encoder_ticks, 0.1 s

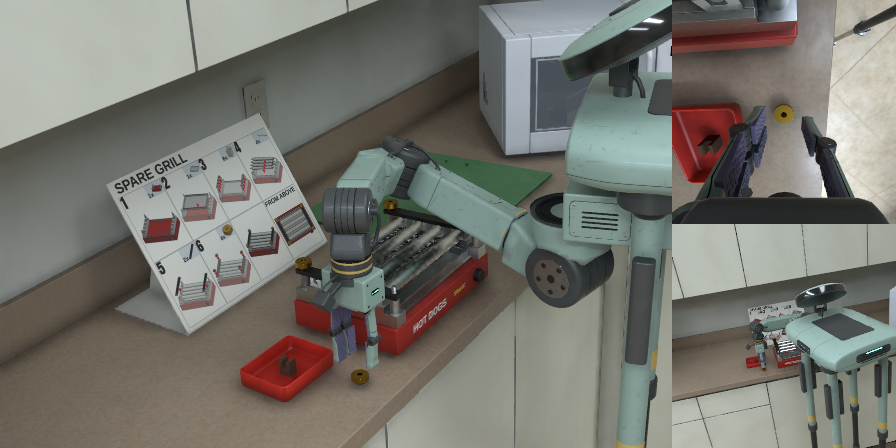R joints 25 105 -69 120 -66 100 30, 518 239 58, 0 0 -100, -95 32 0, 42. Torso joints 616. Base. Camera 32 1466 894, 35 -84 -42, -93 -35 -7
2327,3246,1267,3416,1300,3184,2385,42,616,0,0,2048

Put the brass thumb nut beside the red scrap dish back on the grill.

2326,3233,1259,3425,1286,3182,2276,42,617,0,0,2048
